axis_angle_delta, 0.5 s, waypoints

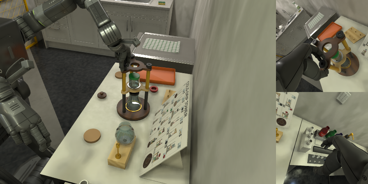R 400 -269 342, 0 0 -100, 94 -34 0, 69, tips 16 5 124, 21 90 125, 4 89 125, -10 40 66, -21 39 60. L 510 226 321, 0 0 -100, -8 -100 0, 34, tips 15 -22 124, 23 -71 125, 6 -71 125, -10 -40 66, -22 -39 60. Base. Camera 754 -564 803, -17 78 -61, 97 24 4

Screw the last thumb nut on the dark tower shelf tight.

right position: 0.0 0.0 0.0; gripper: 6.9; thumb: 0.0 0.0 0.0; middle: 0.0 -0.1 0.1; ring: 0.0 0.0 0.0; little: 0.0 0.0 0.0
left position: -0.1 0.0 0.0; rotation: 0.00 0.02 -1.00 38.0; gripper: 2.0; thumb: 0.0 -0.9 -0.1; index: 0.0 0.7 -0.1; middle: 0.0 0.6 -0.1; ring: 0.0 0.0 0.0; little: 0.1 -0.1 -0.1
base: 0.0 0.0 0.0
